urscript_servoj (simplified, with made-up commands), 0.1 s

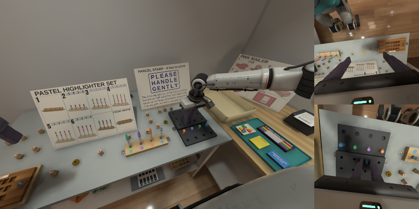R joints 101 57 -118 98 -86 70 -140, 463 -328 825, 0 1 -100, 2 100 1, 26. L joints 125 64 -96 109 -67 109 -132, 380 315 1093, 0 0 -100, 0 100 0, 128. Torso joints 336. Base. Head -19 42. Camera 149 -27 1312, 70 -24 -67, -33 -95 0
right: servoj([1.7578, 0.9960, -2.0674, 1.7119, -1.5072, 1.2211, -2.4471])
right: rq_move(202)
left: servoj([2.1868, 1.1162, -1.6814, 1.8967, -1.1618, 1.8981, -2.3057])
left: rq_move(0)
set_torso([0.336])
set_base([0.000, 0.000, 0.0000])
set_head([-0.3319, 0.7341])

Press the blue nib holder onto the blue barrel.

right: servoj([1.7527, 0.9961, -2.0682, 1.7121, -1.5122, 1.2154, -2.4449])
right: rq_move(254)
set_head([-0.3290, 0.7332])
